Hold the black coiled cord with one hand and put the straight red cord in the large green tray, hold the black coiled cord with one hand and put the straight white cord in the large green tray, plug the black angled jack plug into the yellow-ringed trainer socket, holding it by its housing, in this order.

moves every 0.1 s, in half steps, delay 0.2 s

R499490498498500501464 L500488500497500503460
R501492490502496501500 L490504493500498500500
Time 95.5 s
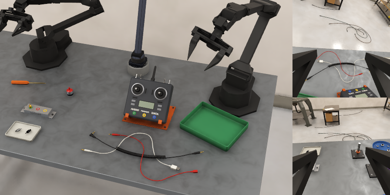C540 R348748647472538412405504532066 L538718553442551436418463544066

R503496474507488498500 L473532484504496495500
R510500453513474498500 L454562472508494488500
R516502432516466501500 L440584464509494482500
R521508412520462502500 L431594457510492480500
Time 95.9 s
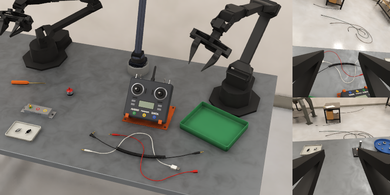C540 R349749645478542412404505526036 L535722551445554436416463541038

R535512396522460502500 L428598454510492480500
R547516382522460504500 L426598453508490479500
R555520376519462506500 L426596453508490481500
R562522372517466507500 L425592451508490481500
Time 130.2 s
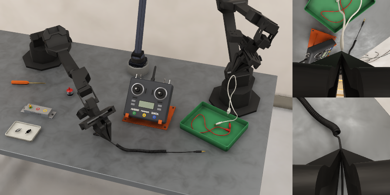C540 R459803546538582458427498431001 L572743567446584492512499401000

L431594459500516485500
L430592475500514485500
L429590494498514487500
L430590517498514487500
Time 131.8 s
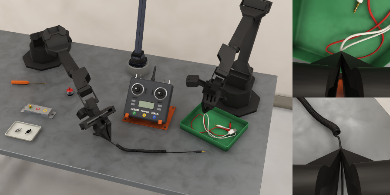C540 R459803546538582458427498431001 L551800584472596504481499402000

L506524516
hold
L499502502500502500500
hold
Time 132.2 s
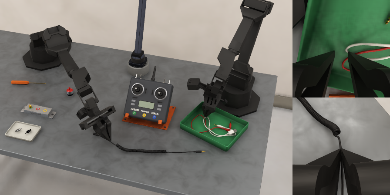C540 R459803546538582458427498431001 L553807589474596506479500402022

hold
hold
hold
R487460500 L498476487498502501500
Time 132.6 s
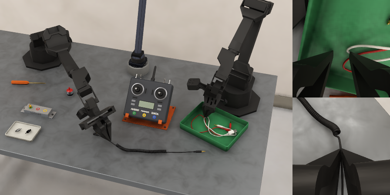C540 R459803546538582458427498431001 L553807589474596506479500402022

R469462512495502496500 L495450474493502502500
R453454526 L496426463493502504500
R443434531 L495412455492502506495
R440430533 L487418452497508510500
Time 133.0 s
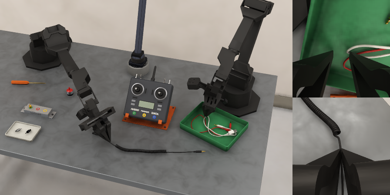C540 R458806549537584460428499431001 L553804588475597506478500403022

R443438538491504495500 L473430448502514513500
R447450539 L454446443505522520500
R449460537 L438458440505526526500
R461468526 L428464441503528532500
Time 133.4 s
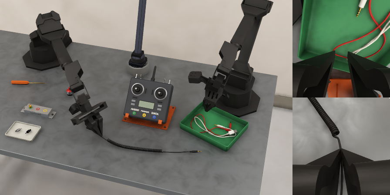C540 R447804558537583459427499432000 L551792581470595509470499405017

R472476511 L421468442502530536500
R492492498493502496500 L419468443501530538500
R510506488495500496500 L419470443501530538500
R517512484 L421470443502530536500
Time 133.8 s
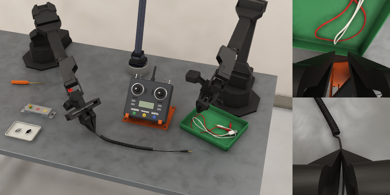C540 R443806562537583459427499432000 L541789574458589517456496411017

R520520483 L424472447501530534500
R520504483 L445476459500520527500
L466482473
hold
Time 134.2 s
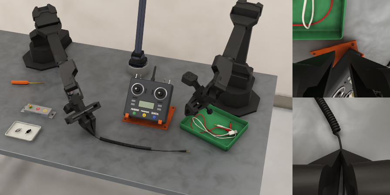C540 R443810561537583459426499432000 L530786567447580527441489420017

hold
L493488490497500503500
hold
L495488490
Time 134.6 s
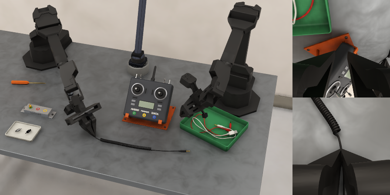C540 R444810560537583458426499432000 L527785565444578530440487421017

hold
R511498497496498499518 L493488490497502503500
L482484482496510507500
R515498500498498499500 L467480476494518513500
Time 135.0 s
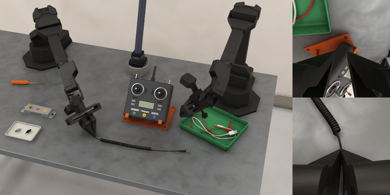C540 R444810560537583458426499432000 L527785565444578530440487421017

L451474467494530519500
R522492511 L438472463495536524500
R516460511500498500500 L430470461495540526500
R509430513502500501500 L428470462495542526500
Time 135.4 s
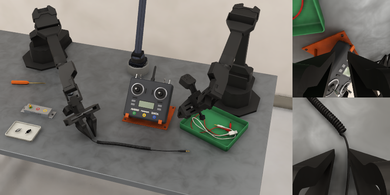C540 R442810559537582456426498433018 L523784562443575535433482428017

R502424521510502507500 L427470464495544526500
R493426523517504513500 L427470466495544526500
R486434521524504519500 L428470469494544527500
R483442522526504524500 L427470470494544527500
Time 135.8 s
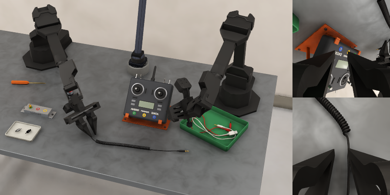C540 R442808562533586462425501434018 L513781557444568547421472446017

R483448522530504527500 L426470474496544528500
R482462526531506528500 L427472479496544528500
R481472530533506529500 L426472481496544528500
R481472530533506529500 L428472483494544527500
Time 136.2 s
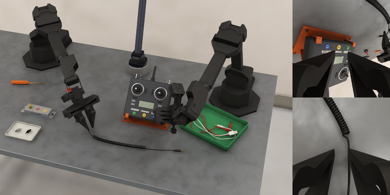C540 R437804567519596478422501437018 L503779552448562559414461466017

R481470528533506529500 L427472485494544527500
R481472528532506526500 L428472489494544527500
R487486523524504519500 L428474491494544529500
R492498514515504513500 L429474494495544530500
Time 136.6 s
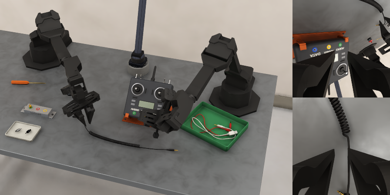C540 R433803572502600499420501440018 L492777550456557570415449487017

R498500506 L432476497496542528500
R504494499 L437476500495538526500
L448478506496532522500
L460480509496524515500
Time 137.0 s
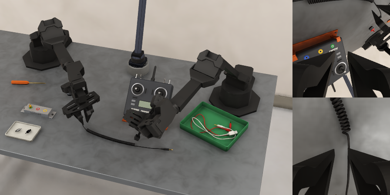C540 R430805576494599510418501442018 L482776548466552578421439506017

hold
L486480506
hold
hold
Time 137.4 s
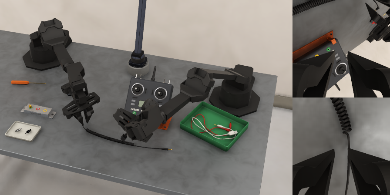C540 R430805576494599511418501442018 L476777549473551582427434516017

R509478492482498489500 L490474505498494501511
R507476492469498478500 L483470510497484495500
R505466491458496471500 L473474515499474489500
R501454488451496467500 L463472518498468485500
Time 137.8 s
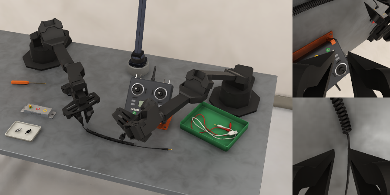C540 R430807576495600509419501442018 L476777549472551581426435515023

R498454487451496467500 L458478521501464484500
R494458486451498467500 L456484521501462482500
R496460486452498465500 L459486519502462480500
R495462488452498465500 L459486519502462480500
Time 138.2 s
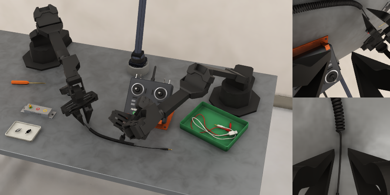C540 R431807576511599487421501439018 L470779551464552577417444499028

R495464488453498468500 L457486519502460480500
R495464488455500470500 L457486519501460482500
R495462488465502477500 L456484516501460482500
R495462488 L456484516501462482500
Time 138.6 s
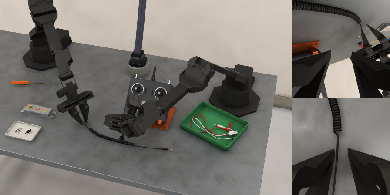C540 R431807576527590467423500436018 L464784554456556570412458478028

L456484516501462482500
L456484516501462482500
L456482516501460482500
L456482516501460482500
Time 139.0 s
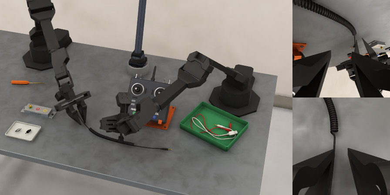C540 R430807576533585459422499437018 L458788556450560562414473457028

L456488516504462480500
L456496514504462480500
L454500516504464480500
L454508516503466482500
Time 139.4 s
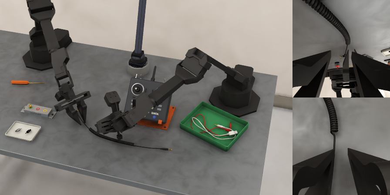C540 R430807576533585459422500437018 L452792558446566553423488437028

L453520518501474488500
L453526518500484494500
L458520515
L467510513
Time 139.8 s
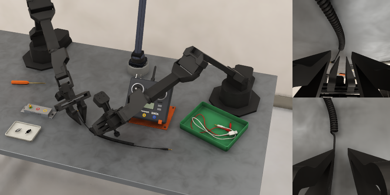C540 R430807576533585459422500437018 L446798561446571545435498424028

L475494507
L482484503498498506500
L486478498
hold
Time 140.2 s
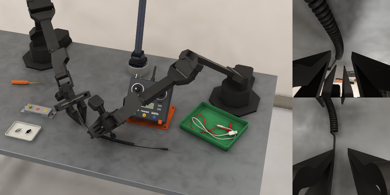C540 R430807576533585459422500437018 L443803563446572544436500423028

R498460491 L490472497498500506489
R497452503494502498500 L498456491496504513500
R496442520498500499500 L508438486496512522500
R496438528507500506500 L518426480495520532500
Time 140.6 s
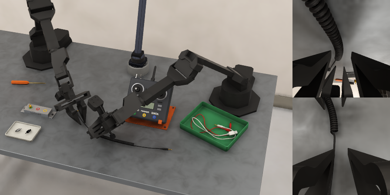C540 R430807576533585459422499437018 L442803563446571545436499424018

R499442531515500513500 L526414476495526538500
R499454531524500519500 L528416475496528541500
R503460526525498522500 L529426479499530539500
R500464523526498524500 L527430485499530539500
